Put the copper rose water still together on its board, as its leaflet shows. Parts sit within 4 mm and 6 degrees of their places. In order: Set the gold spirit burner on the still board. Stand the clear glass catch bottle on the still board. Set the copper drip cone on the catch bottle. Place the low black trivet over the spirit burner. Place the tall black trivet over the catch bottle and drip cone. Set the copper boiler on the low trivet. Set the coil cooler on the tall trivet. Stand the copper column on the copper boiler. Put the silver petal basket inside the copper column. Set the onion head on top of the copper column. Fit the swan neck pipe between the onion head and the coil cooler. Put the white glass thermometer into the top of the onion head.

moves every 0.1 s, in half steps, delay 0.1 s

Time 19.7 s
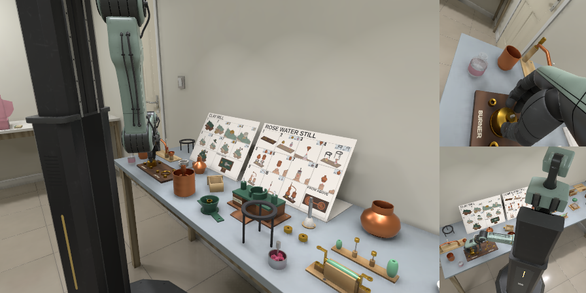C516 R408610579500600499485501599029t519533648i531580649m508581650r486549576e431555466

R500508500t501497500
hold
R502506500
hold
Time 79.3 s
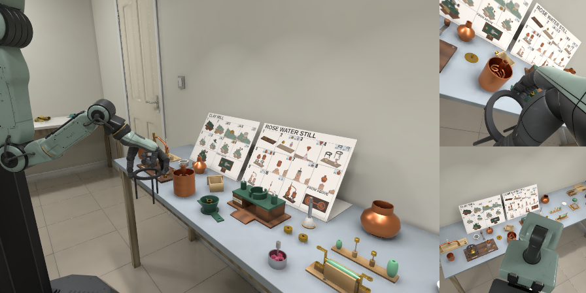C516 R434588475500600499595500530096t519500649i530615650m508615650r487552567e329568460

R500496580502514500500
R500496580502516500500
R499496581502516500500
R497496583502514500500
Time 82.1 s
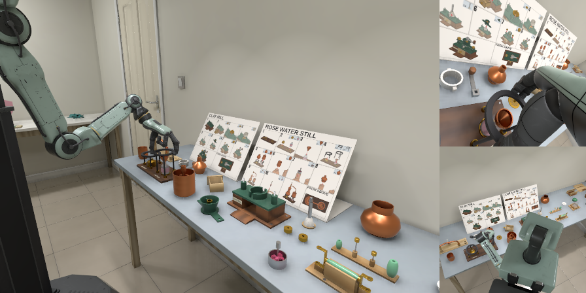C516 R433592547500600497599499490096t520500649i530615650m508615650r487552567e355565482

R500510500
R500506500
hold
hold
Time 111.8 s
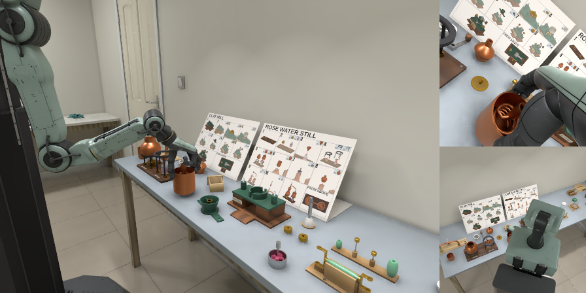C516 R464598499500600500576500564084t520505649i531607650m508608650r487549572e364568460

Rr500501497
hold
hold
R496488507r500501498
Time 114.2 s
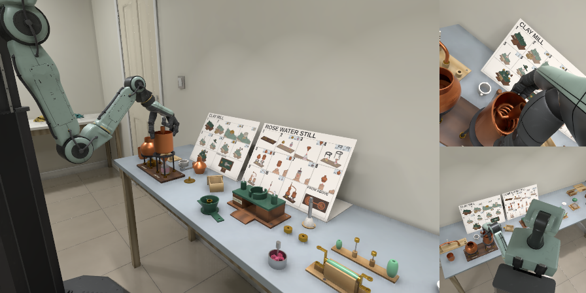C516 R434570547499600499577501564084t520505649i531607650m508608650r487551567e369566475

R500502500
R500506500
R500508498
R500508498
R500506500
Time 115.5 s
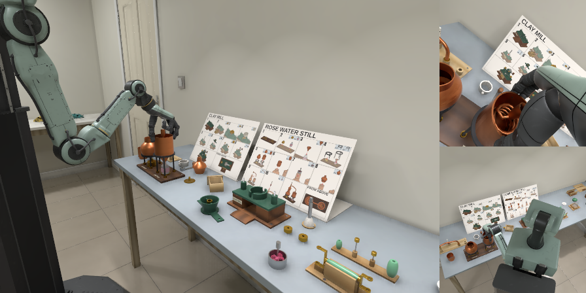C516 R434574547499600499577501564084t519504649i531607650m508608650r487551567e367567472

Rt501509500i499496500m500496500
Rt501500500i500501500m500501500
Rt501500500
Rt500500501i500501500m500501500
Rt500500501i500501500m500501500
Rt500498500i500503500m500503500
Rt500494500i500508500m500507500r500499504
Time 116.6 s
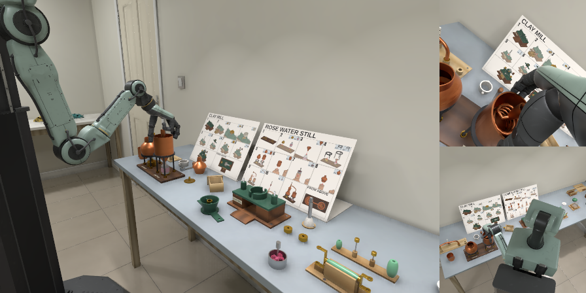C516 R434574547499600499577501564106t519493649i531618650m508618650r487549575e368567473

Rr500500503
Rr500500502
hold
hold
R500490500
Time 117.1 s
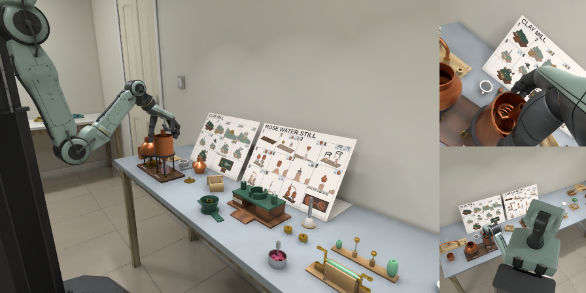C516 R434574547499600499577501564106t519494649i531619650m508618650r487549579e368567473

R500476500
R500456500
R500440500
R497440503
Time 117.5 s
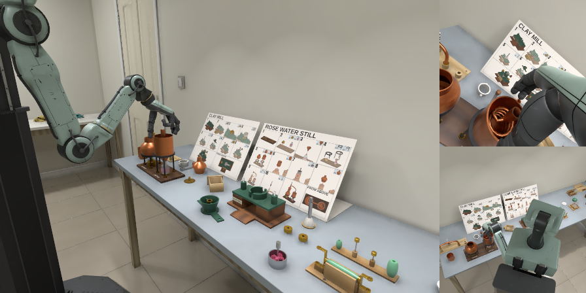C516 R434567547500600500577501564106t519494649i531619650m508618650r487549579e370566475

R494450510i499497500m500498500
R484470526t500504499i499493500m500494500
R471490544498498500500t500507499i500490500m500491500
R457506563498496500500t500510499i500490500m500489500
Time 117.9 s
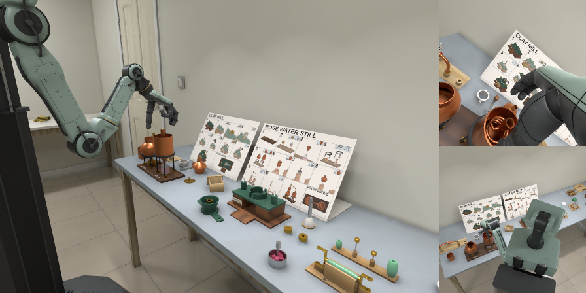C516 R430558552500600499576501564095t519498649i531612650m508613650r487549579e375563484

R448516578500494500500t500510500m500489500
R445520583502492500500i500494500m500495500
R445522581502490500500t500506500i500495500m500495500
R445530579502490500500t500503500i500498500m500499500
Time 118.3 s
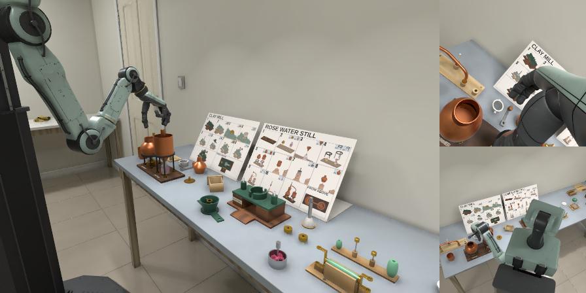C516 R418562570500600499573501569077t519507649i531603650m508603650r487549579e371562490

R446540578502490500500t501512500i500494500m500494499r500500498
R450548575502490501500t500502500i500499500m500499500r500500501
R451552573502490501500t500506500i500496500m500496500r500499500
R453556571502490500500t500496500i500502500m500502501r500500501
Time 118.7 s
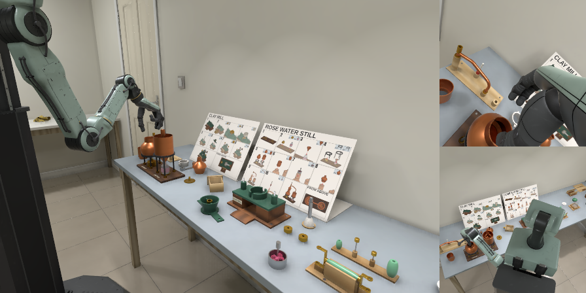C516 R407572587500600498567501574067t520514649i531600650m508600649r487548579e367561494

R453560571502490500500t500497500
R454562568502490501500
R456562566504490501500
R456562566504490499500
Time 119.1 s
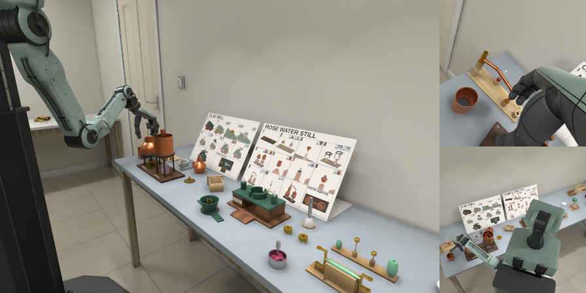C516 R398584600500600498562502578071t520511649i531601650m508601650r487549579e365560497

R458564565502492500500
R461558561502494500500
R465550551504496501500
R474536539504498501500
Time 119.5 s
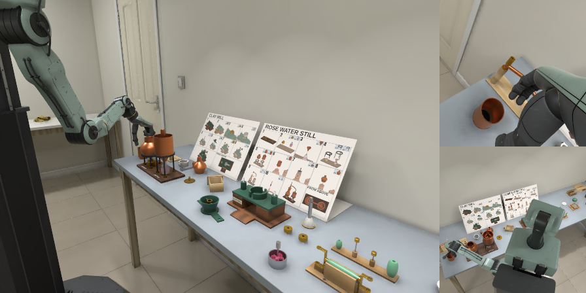C516 R387598615500600498557501582071t520511649i531601650m508601650r487549579e362557505

R485524524
R494510512
hold
hold
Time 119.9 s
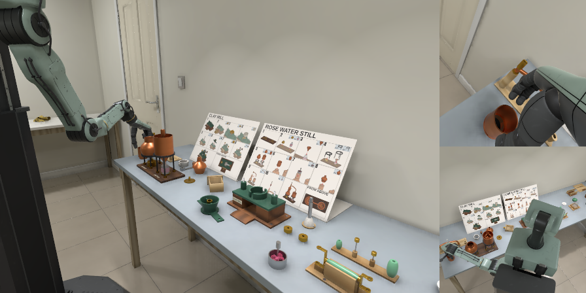C516 R385601619500600499557501582071t520511649i531601650m508601650r487549579e361556507

hold
R501508498
R502518500
R500528500
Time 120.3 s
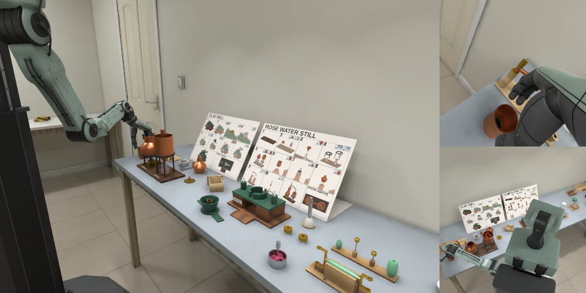C516 R385603618500600500557500582071t520511649i531601650m508601650r487549579e361556507

R500530500
R500526498
R500516500
hold
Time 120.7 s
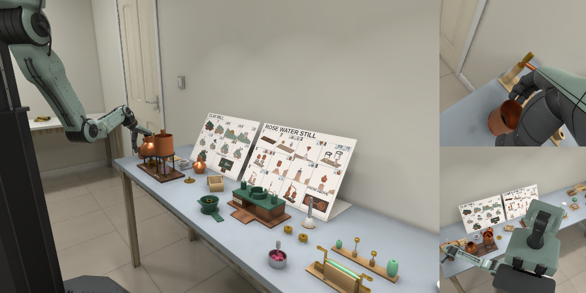C516 R385609618500600500557500582071t520511649i531601650m508601650r487549579e361557506

R500500500
Rt500503500i500498500m500498500
Rt500506500i500494500m500495500
R500500500t500509500i500491500m500491500
Rt500511500i500489500m500489500
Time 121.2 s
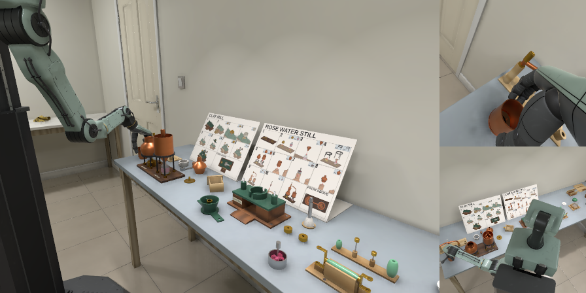C516 R385609619500600500557500582061t520516649i531596650m508597650r487549579e361557506

Rt500505500i500494500m500493500
Rt500504500i500498500m500498499
Rt501511498i499496499m500497498r500500497
Rt501519497i499493499m500493498
R500498500i499492499m500492498r500500496
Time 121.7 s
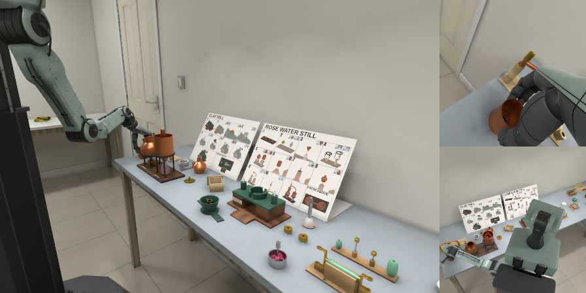C516 R385609619500600500557500582050t520522648i530591650m508591649r487549577e361557506

R500490500t501519497i499489499m500489498r500500497
R500482500i499488499r500500497
R500474500t501519496i499488498r500500497
R500472500t501520496r500501497
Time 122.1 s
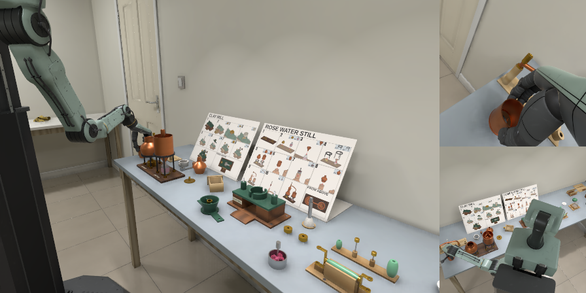C516 R385606619500600500557500582049t520522649i531590650m508590650r487549573e361556506

R500482500
Ri499490498r500501497
hold
Rr500501497
R501496498
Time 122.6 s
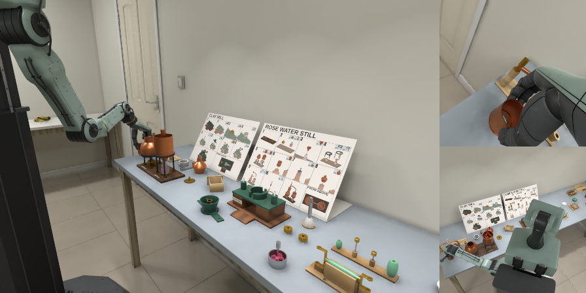C516 R385604619500600500557500582049t519522649i531590650m508590650r487550570e361556507

R504488493
R507476486r500501499
R514456474
R520438464
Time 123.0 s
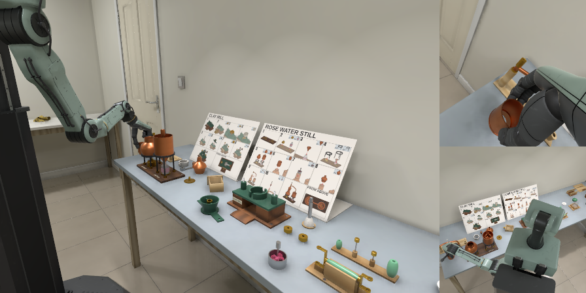C516 R386600616500600500557500582049t519522649i531590650m508590650r487551568e362557504

R524424455
R527418450
R529416450
R531418448
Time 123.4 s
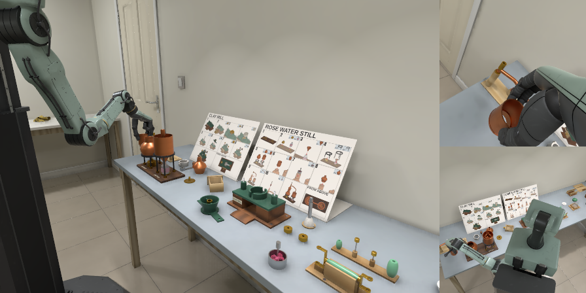C516 R392583607500600501557499582049t519522649i531590650m508590650r487552568e364559501

R532418443
R532422443
R532438443
R532456445499500502500
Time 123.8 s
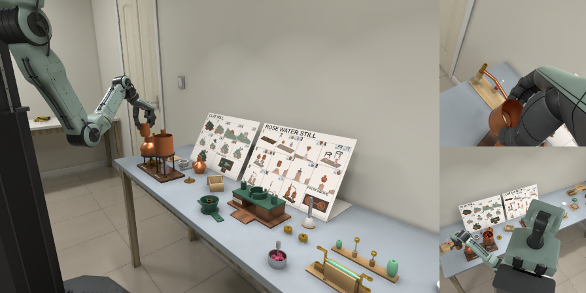C516 R398567596500600501557499582049t519522649i531590650m508590650r487552568e366559500

R532474443
R534488443t503521496
R529502448
R523510458
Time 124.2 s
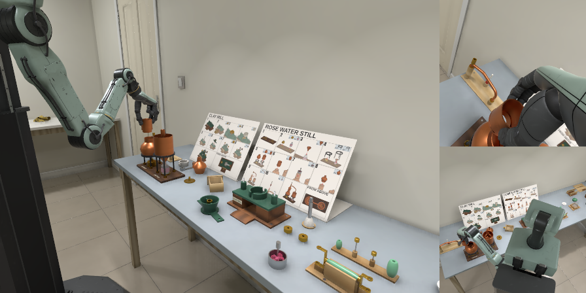C516 R406561582499600501557500582049t520522649i531590650m508590650r487552568e369561494

R514518474
R506522490
R501514498
hold
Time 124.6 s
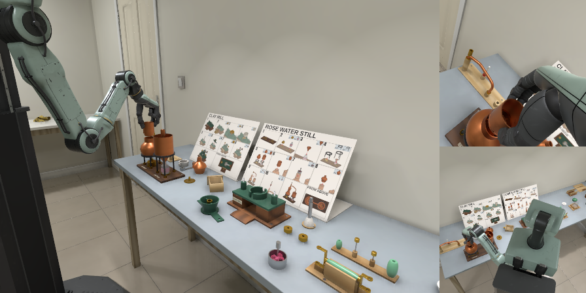C516 R409565578499600500557500582049t520522649i531590650m508590650r487552568e369563490

hold
R500500500
R500504500500500498500
R500508502
R500508502
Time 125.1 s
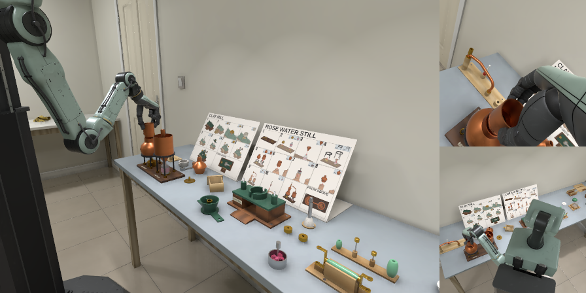C516 R409566577500600500557500582049t520522649i531590650m508590650r487552568e368563489

R500508500
R501510498
R500510500
R500510500
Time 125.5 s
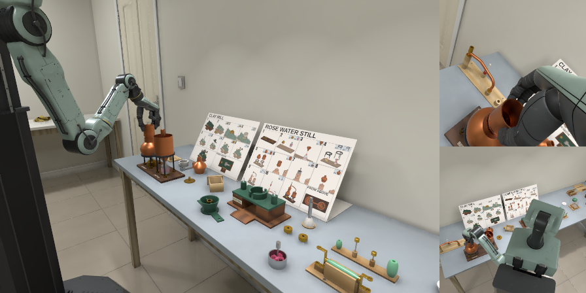C516 R409568578500600500557500582049t520522649i531590650m508590650r487552568e368563488

R500508500
R500508500
R500508498t501521496
R500506498
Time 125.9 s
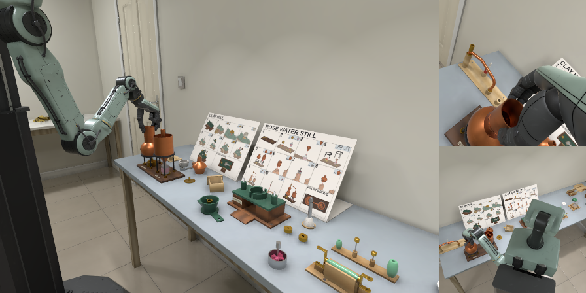C516 R409570578500600500557500582049t520522649i531590650m508590650r487552568e367564487

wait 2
Rt500510498i499495499m500495499
R500500500t501500500i500499500m500499500
Rt500499500i500501500m500501500
hold
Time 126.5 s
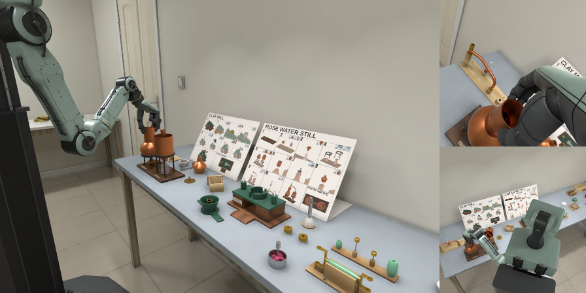C516 R409571578500600500557500582052t520520649i531591650m508591650r487552568e367564487

Rt499500500i500501500m500501500
Rt500499500i500501500m500501500
Rt500495500i500505500m500505500r500500501
Rt500491500i500509500m500510500r500498505
Rm500508500r500499506
Rt499496500r500499506
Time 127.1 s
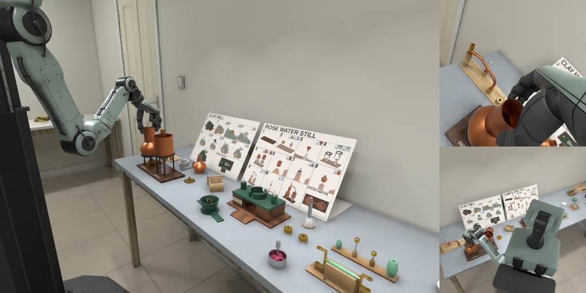C516 R409571578500600500557500582068t520512649i531600650m509600650r487550572e367564487

Ri500501500r500499506
Rr500499506
Rr500499505
hold
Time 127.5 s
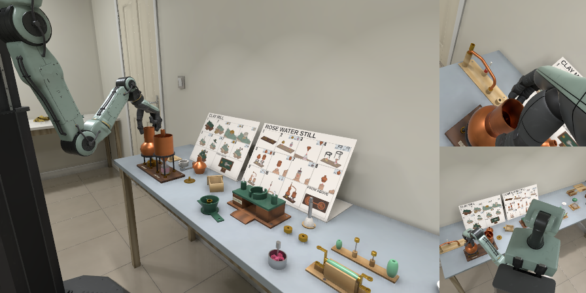C516 R409571578500600500557500582070t519511649i531601650m509601650r487549579e367564487

hold
R500488500
R500476500
R501464498
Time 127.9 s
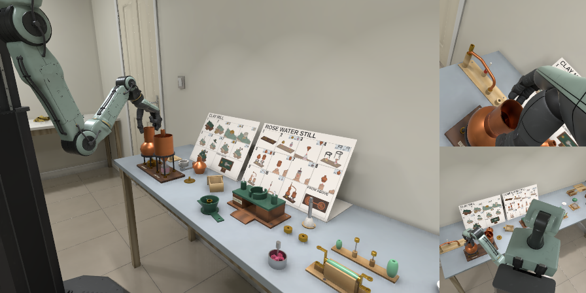C516 R409569578500600500557500582070t519512649i531601650m509601650r487549580e368564487

R506456492t500502500i500498500m500498500
R526458478t500505500i500494500m500495500
R546466458t500509500i500491500m500491500
R562474442500504500500t500511500i500489500m500489500
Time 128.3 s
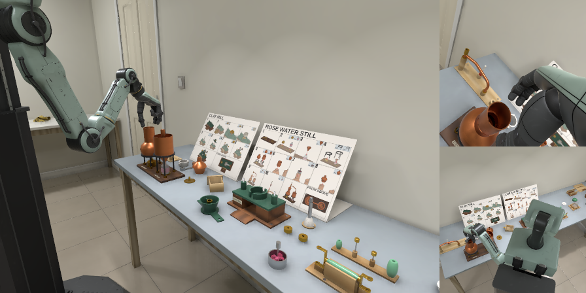C516 R413560574500600500557500582064t519514649i531597650m509598650r487549580e371562491

R573482434500508500500t500511500i500489500m500489500
R578488428500510500500t500510500i500489500m500489500
R577492426498510499500t500509500i500495500m500495500
R578494428500514498500t500503500i500496500m500495500
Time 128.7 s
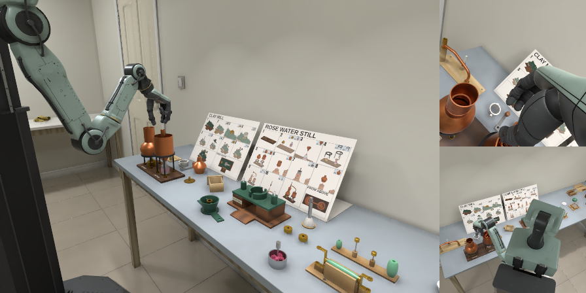C516 R429556559500600501562499579038t519527649i531584650m509584650r487549580e377562487

R580494428500518498500t500503500
R577496426500520498500t500503499i499497499m500497499r500500499
R577496426500520498500t500501500i500499500m500499500r500499500
R575498425500520498500t500501500
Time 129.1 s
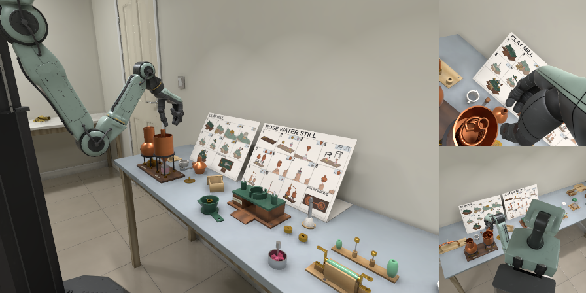C516 R449555541501600501573499568029t520532648i531580649m508580649r487549579e384562481

R572500421500522498500
R572502420500522498500
R570502420500522498500
R567504417500522498500
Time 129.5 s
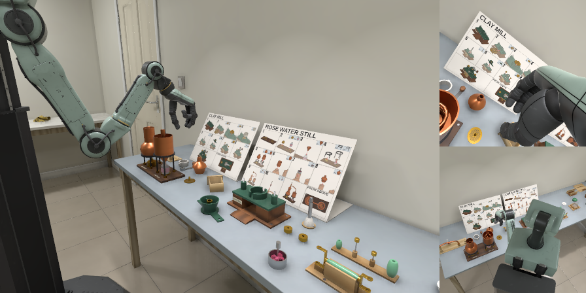C516 R465555523502600502583498555030t520532649i531581650m508581650r487548580e389561475

R564506415499522496500
R562508414499522496500
R558508413500522498500
R555510411500522498500
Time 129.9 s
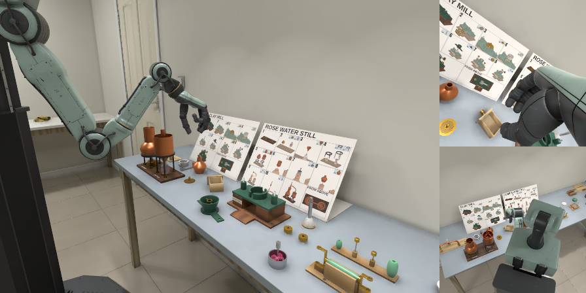C516 R479557504503600502591497541030t520532649i531581650m508581650r487548580e392561469

R555512411499522496500
R555516409499522496500
R553520410500522498500
R551522410500522498500
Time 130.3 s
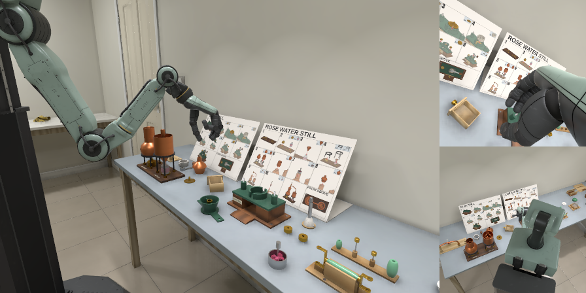C516 R489560487504600502596495527030t520532649i531581650m508581650r487548580e395560465

R551526412499522496500
R549530412499520496500
R547532411498520499500
R547534411498522499500
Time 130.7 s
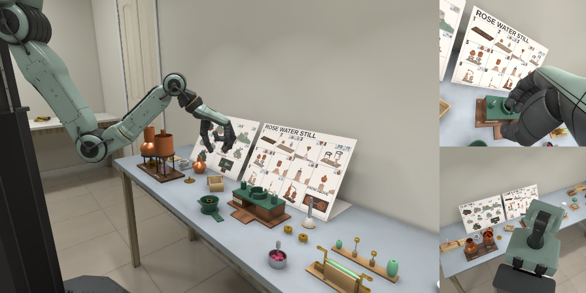C516 R502567464505600501599495509030t520532649i531581650m508581650r487548580e398559458

R547538413499522496500
R545540413499522496500
R543542414499522496500
R543542414497522497500
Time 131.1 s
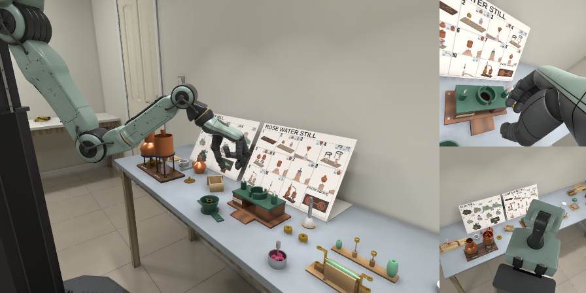C516 R511574447506600500600494495030t520532649i531581650m508581650r487548580e400558454

R543544414497522497500
R546542415499522496500
R543544414499520496500
R545544413497518497500
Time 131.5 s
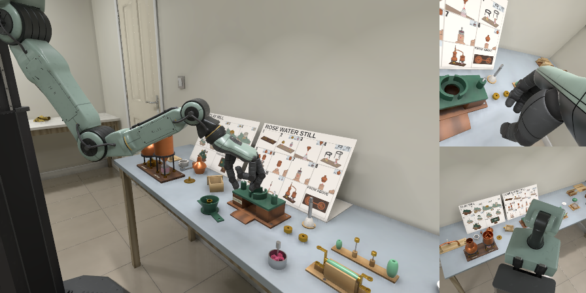C516 R522585425507600499597493477030t520532649i531581650m508581650r487548580e407553447

R544544416498516499500
R544542416498512499500
R544542416497510497500
R541538423
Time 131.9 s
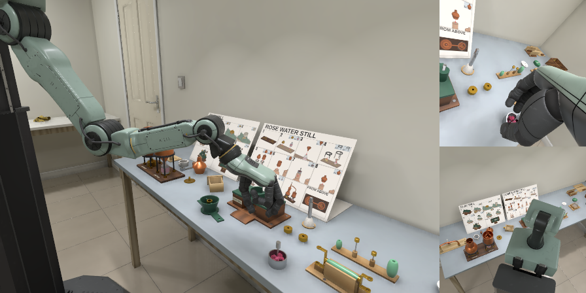C516 R532595406507600498594492468030t520532649i531581650m508581650r487548580e416546439

R535534432499504496500
R527524450
R517516469
R509506486498500499500
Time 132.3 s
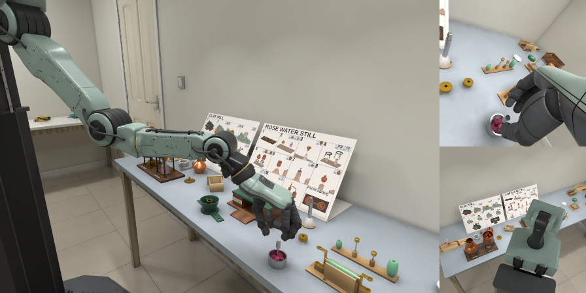C516 R538601394508600498594492466030t520532649i531581650m508581650r487548580e424537432

hold
hold
hold
hold
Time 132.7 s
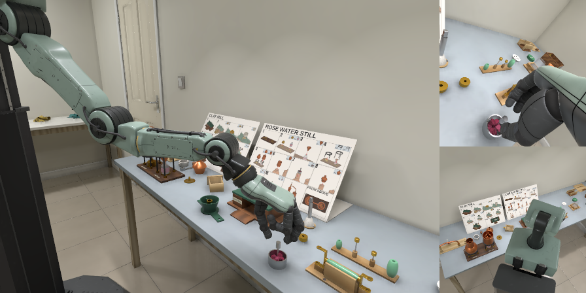C516 R538601393509600497594491466030t520532649i531581650m508581650r487548580e424537432

hold
R500514500
R500526500
R500526500
R500520500
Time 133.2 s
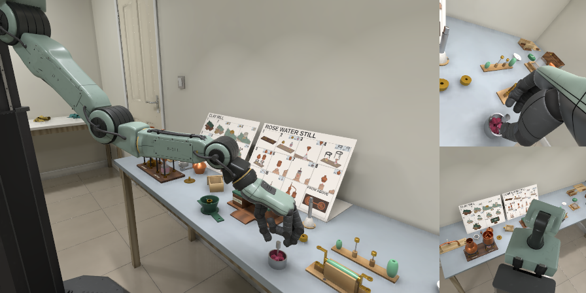C516 R538605393508600497594491466030t520532649i531581650m508581650r487548580e425536432

R500512502
hold
R500498500
Rt500502500i500498500m500498500
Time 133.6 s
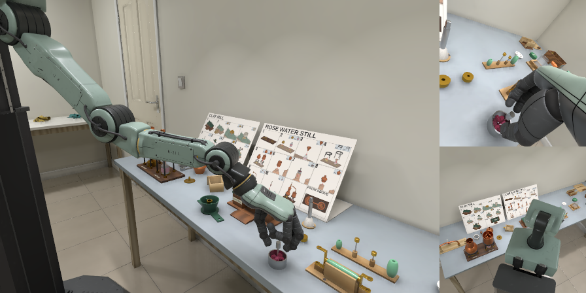C516 R538607393509600497594491466030t520532649i531581650m508581650r487548580e425536431

Rt500505500i500495500m500495500
Rm500495500
Rt500504500i500495500m500495500
Rt500504500i500495500m500495500
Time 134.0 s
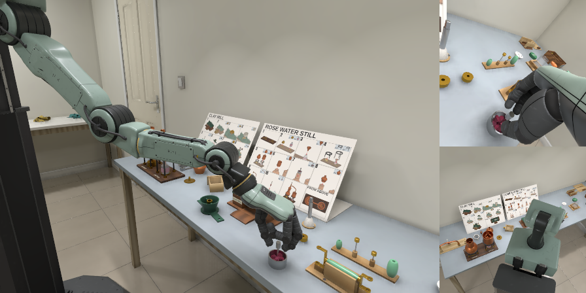C516 R538607393509600497594491466020t520536649i531576650m508575650r487548580e425536431

Rt500504500i500495500m500495500
Rt500504500i500495500m500494500
Rt500504500i500495500m500494500
Rt500504500i500495500m500494500
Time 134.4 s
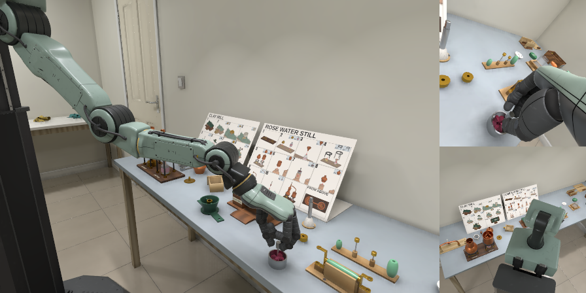C516 R538607393509600497594491466009t520541649i531570650m508569650r487548580e425536431

Rt500504500i500494500m500494500
Rt499505500i500494500m500495500
Rt500502500i499499500m500498499
Rt500506498i499499499m499497498r500501498
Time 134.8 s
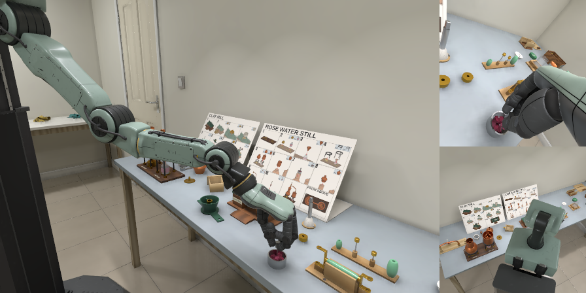C516 R538606393509600497594491466003t520543650i531565651m509565651r487548580e425536431

Rt501509496i499498498m499495496r500500496
R500498500t500507497m499496497
R500490500t500508498i499496499m500495498r500500496
R500482500r500500497
